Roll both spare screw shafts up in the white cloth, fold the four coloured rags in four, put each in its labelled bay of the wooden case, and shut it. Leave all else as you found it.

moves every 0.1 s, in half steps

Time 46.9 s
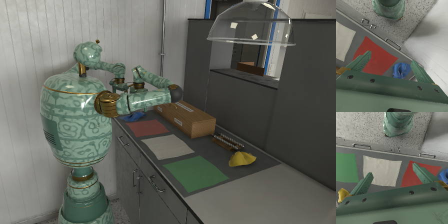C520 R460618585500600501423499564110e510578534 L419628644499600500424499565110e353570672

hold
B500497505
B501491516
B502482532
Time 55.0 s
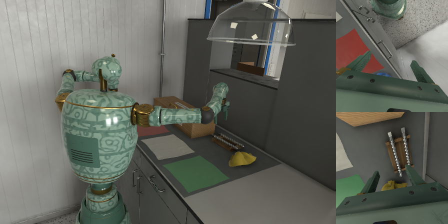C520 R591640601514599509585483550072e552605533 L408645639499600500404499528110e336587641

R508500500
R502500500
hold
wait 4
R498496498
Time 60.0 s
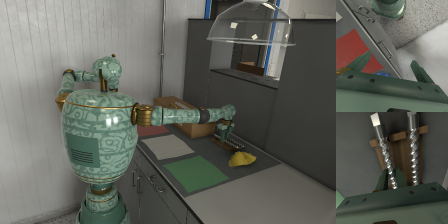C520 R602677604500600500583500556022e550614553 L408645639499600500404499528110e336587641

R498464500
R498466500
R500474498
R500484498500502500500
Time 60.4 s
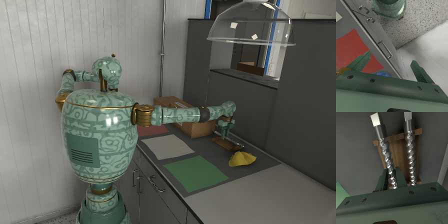C520 R602671604500600500583500556022e550612553 L408645639499600500404499528110e336587641

R498490498
hold
hold
hold
R486490492
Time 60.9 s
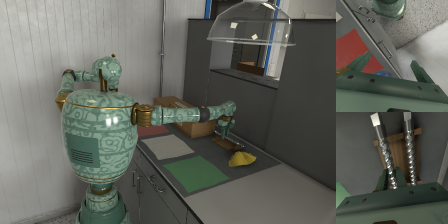C520 R601671604500600500583500555022e550611553 L408645639499600500404499528110e336587641

R470484484
R454478474
R440476469502502502500
R432478463
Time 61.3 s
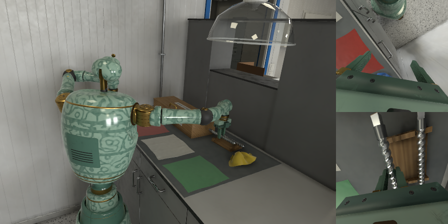C520 R593667599501600500584499554022e552610539 L408645639499600500404499528110e336587641

R428480463500502502500
R424488465500504502500
R420492467500504502500
R418496471
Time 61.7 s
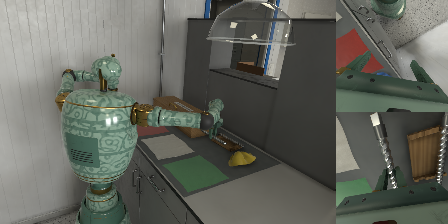C520 R577665592500600501585499552022e551610524 L408645639499600500404499528110e336587641

R414496475500502502500
R412496479500504502500
R414494483500504502500
R416494487500504500500
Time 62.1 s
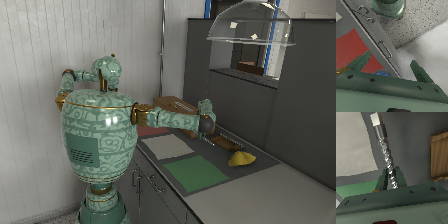C520 R559665588500600501586499550022e549611515 L408645639499600500404499528110e336587641

R416496491
R416498497498502502500
R414500503
R412502513
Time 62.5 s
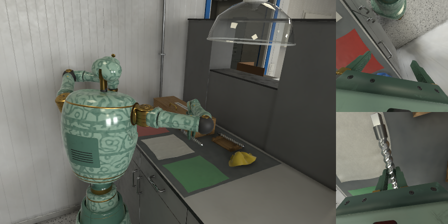C520 R541666587500600500587500548022e549611515 L408645639499600500404499528110e336587641

R412504521500500500500
R414506525
R416510525
R422516519
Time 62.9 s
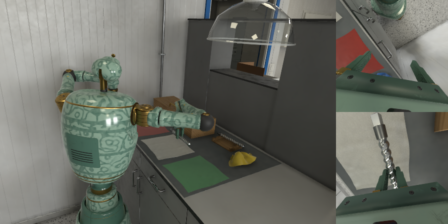C520 R523668592500600500588500548022e551611525 L408645639499600500404499528110e336587641

R430520513e507500552
R444530507e502502544
R458538502e502506532
R472534500e500508524
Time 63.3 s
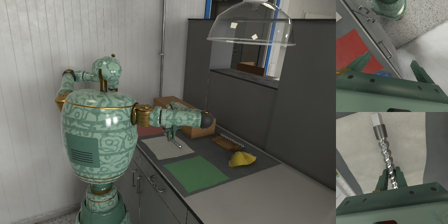C520 R511675594500600500588500548022e552612535 L408645639499600500404499528110e336587641

R482524498e500506514
R492510498500502500500 L500498498
R496500498
R498496500500500500500
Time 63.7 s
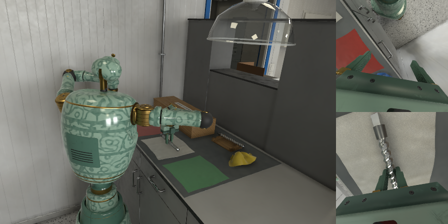C520 R509679594500600500588500548022e552613537 L408645639499600500404499528110e336587641

hold
hold
R500500498
R500504498
R500506500
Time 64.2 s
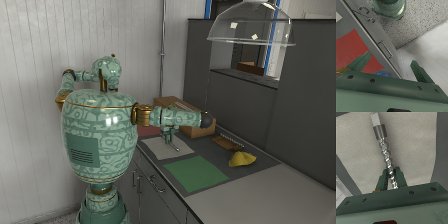C520 R509680594500600500588500548022e552613537 L408645639499600500404499528110e336587641

R500504500
R500504500
R500504498
R500504498
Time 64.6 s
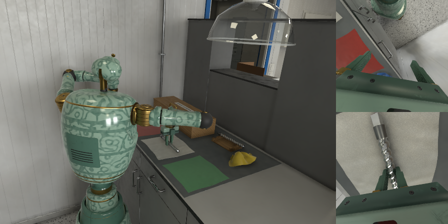C520 R509682594500600500588500548022e552614537 L408645639499600500404499528110e336587641

R500504500
R498504500
R498504498
R500496500
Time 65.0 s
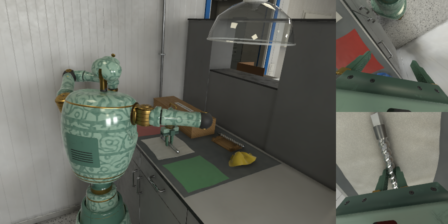C520 R509683594500600500588500548022e552614537 L408645639499600500404499528110e336587641

hold
hold
R498496498
hold
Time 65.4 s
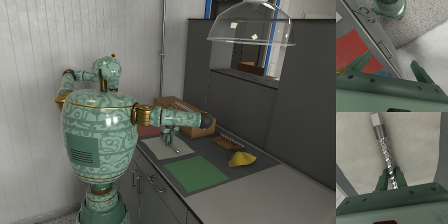C520 R509683594500600500588500548022e552614537 L408645639499600500404499528110e336587641

hold
hold
R498498498
hold
hold
R500496500
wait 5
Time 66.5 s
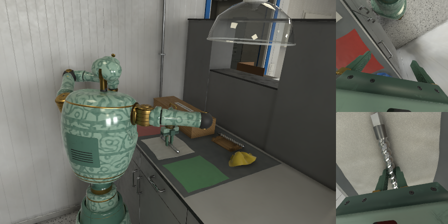C520 R509683594500600500588500548022e552614537 L408645639499600500404499528110e336587641

R498496498500500500508
hold
R500500500500500500510
R500500500500500500509
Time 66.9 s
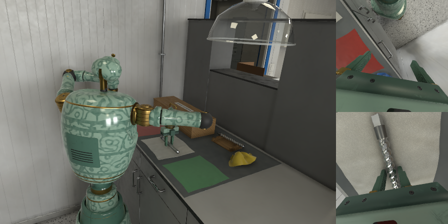C520 R509683594500600500588500548032e552614537 L408645639499600500404499528110e336587641

hold
R500500498500500500497
hold
hold
hold
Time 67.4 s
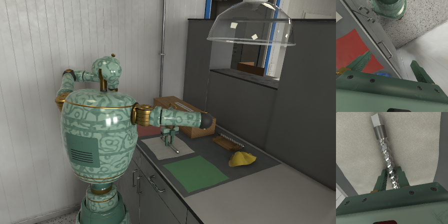C520 R509683594500600501588500548028e552614537 L408645639499600500404499528110e336587641

hold
R498490498500500500504
R498480498500500500505
R500470498
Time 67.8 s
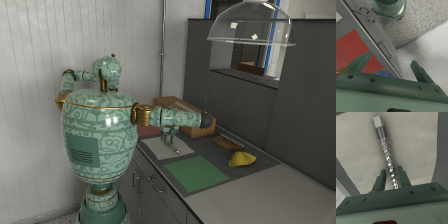C520 R509681594500600501588500548033e552614537 L408645639499600500404499528110e336587641

R500462498
R500460500
R498466500498500500503
R500474500
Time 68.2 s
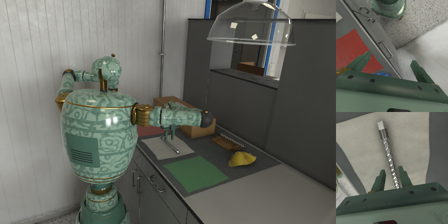C520 R509673594500600500588500548036e552612536 L408645639499600500404499528110e336587641

R500482500
R500490500
hold
hold
hold
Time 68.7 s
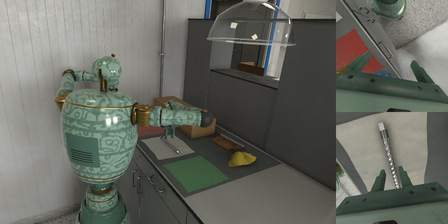C520 R509671594500600500588500548036e552611536 L408645639499600500404499528110e336587641

R516494494
R534486488502500500503
R554478481502498498500
R570474477502498496500
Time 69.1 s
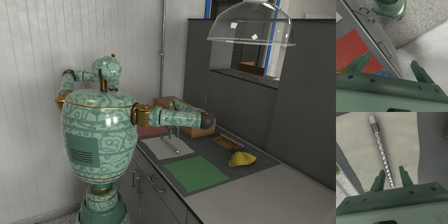C520 R516668592500600501588499548039e552611529 L408645639499600500404499528110e336587641

R580472479502498496500
R586474481
R588476487502498496500
R588480493502498496503
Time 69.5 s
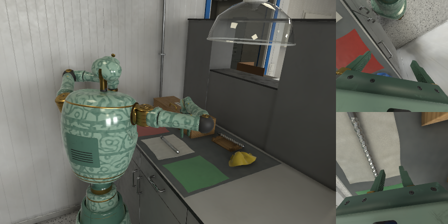C520 R536662588503600503587496550041e549610516 L408645639499600500404499528110e336587641

R586484499502498494500
R586488505502498494500
R590492511504498492500
R592494515504496492500
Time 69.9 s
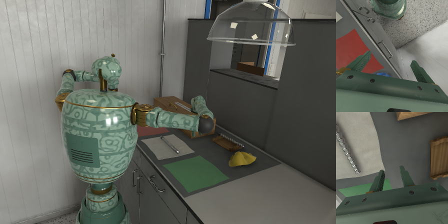C520 R555660589507600505586492551042e549610514 L408645639499600500404499528110e336587641

R592494519504496492500
R596494523504498492500
R596494527504498490500
R594494529506498490500
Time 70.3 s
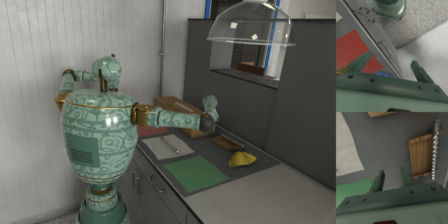C520 R576659594511599508584486552042e550610519 L408645639499600500404499528110e336587641

R592494531506496492500
R588496533504496492500
R582500537504498490500
R576504541506498490500e507494556
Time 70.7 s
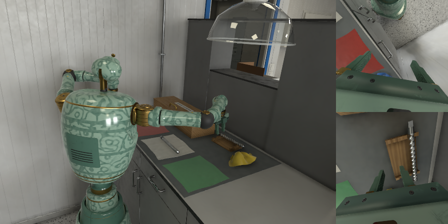C520 R594659601516598511582481554042e552610529 L408645639499600500404499528110e336587641

R572518541506498490500
R568534541506498490500
R558546537504500492500
R550546531504500494500
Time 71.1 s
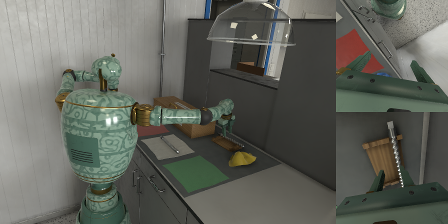C520 R608666609520597514581475554042e552611543 L408645639499600500404499528110e336586641

R536536524504500494500
R522524516
R510510510502500496500
hold
